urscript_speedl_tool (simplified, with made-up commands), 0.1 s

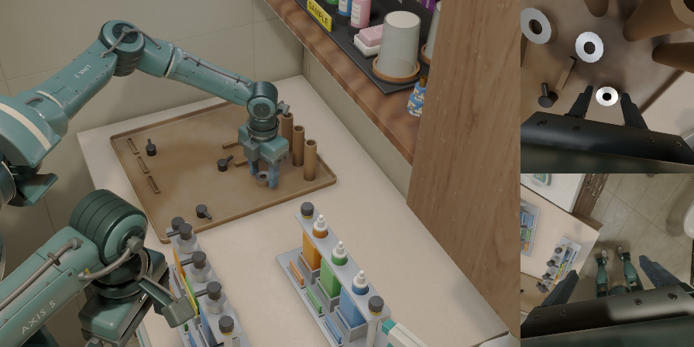R -161 710 472, 0 100 0, -39 0 -92, 110. L -12 1038 1129, 0 100 1, 70 1 -71, 50. Base. Camera 1063, -1 67 74, 100 2 0

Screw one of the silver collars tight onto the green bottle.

right: speedl(in_tool([0.000, 0.000, 0.000, 0.00, 0.00, 0.00]), a=5)
right: rq_move(0)
left: speedl(in_tool([-0.002, 0.002, 0.017, 0.00, 0.00, 0.00]), a=5)
left: rq_move(138)
set_base([0.000, 0.000, 0.00])
